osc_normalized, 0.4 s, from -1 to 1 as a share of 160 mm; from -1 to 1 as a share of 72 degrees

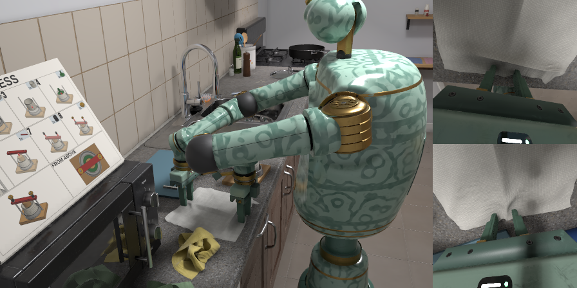R 500 -34 13, 0 0 -100, 28 96 0, 30. L 297 31 13, 1 0 -100, -25 -97 0, 37. Base. Camera 128 1126 726, 20 -90 -39, -98 -21 -4

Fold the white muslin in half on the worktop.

[0.000, 0.003, 0.000, 0.000, 0.003, -0.001, 0.39, -0.001, -0.002, 0.000, 0.000, 0.000, 0.000, 0.40, 0.000, 0.000, 0.000]
